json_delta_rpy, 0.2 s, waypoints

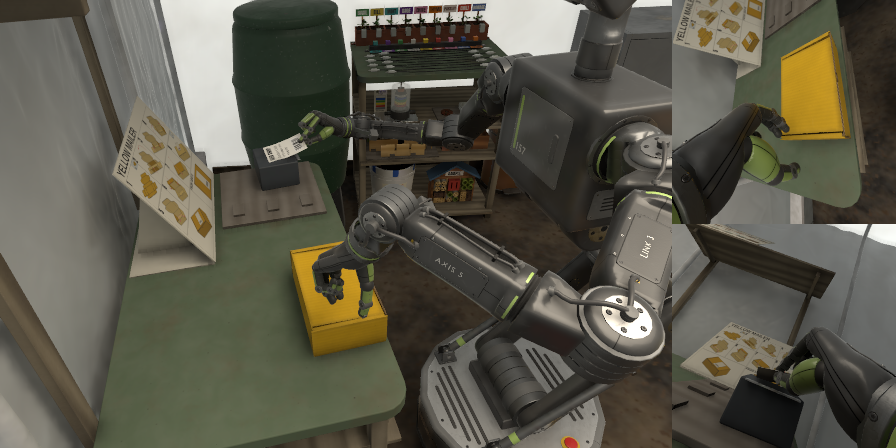R 488 -501 896, 85 40 -35, 37 2 93, 0, tips 15 38 124, 17 49 125, 6 43 71, -10 40 63, -21 39 57. L 514 170 920, 3 21 -98, -51 85 17, 49, tips 15 -15 124, 24 -79 125, 6 -79 125, -10 -40 67, -22 -39 59. Base. Camera 639 728 1504, -15 -79 -59, -98 22 -3

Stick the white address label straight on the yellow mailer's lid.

{"right": {"position": {"x": -2.8, "y": -0.1, "z": 38.6}, "thumb": {"thumb_x": 2.0, "thumb_y": 17.0, "thumb_z": -6.0}, "index": {"index_x": 2.0, "index_y": -11.0, "index_z": -5.0}, "middle": {"middle_x": 0.0, "middle_y": 0.0, "middle_z": -3.0}, "ring": {"ring_x": 0.0, "ring_y": 0.0, "ring_z": -3.0}, "little": {"little_x": 1.0, "little_y": 1.0, "little_z": -2.0}}, "left": {"position": {"x": -0.5, "y": 0.2, "z": 0.4}, "rotation": {"roll": 0.0, "pitch": -0.1, "yaw": 0.0}, "thumb": {"thumb_x": 0.0, "thumb_y": -0.4, "thumb_z": 0.2}, "index": {"index_x": 0.0, "index_y": -0.1, "index_z": 0.0}, "middle": {"middle_x": 0.0, "middle_y": -0.2, "middle_z": 0.0}, "ring": {"ring_x": 0.1, "ring_y": 0.1, "ring_z": -0.6}, "little": {"little_x": 0.2, "little_y": 0.0, "little_z": 0.0}}, "base": {"forward": -0.1, "left": -0.1, "turn_left": 0.0}}
